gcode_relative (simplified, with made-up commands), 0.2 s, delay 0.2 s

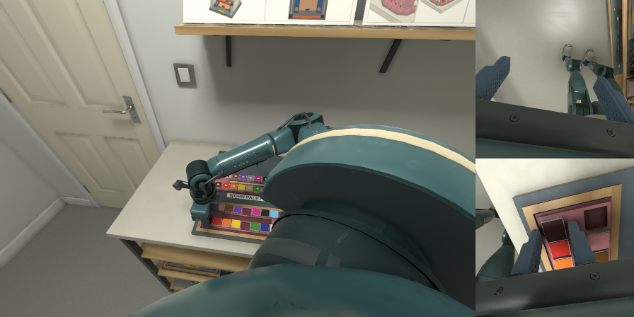R 359 -256 44, 0 0 -100, 50 -86 0, 35. L 347 350 357, 0 0 -100, 0 -100 0, 110. Base. Head -52 41. Camera 82 -66 590, 47 -59 -66, -78 -62 0

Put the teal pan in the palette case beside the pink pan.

T1 G91 G1 X-23.8 Y-34.7 Z2.9 A-0.1 B-0.1 C1.5 S35.0
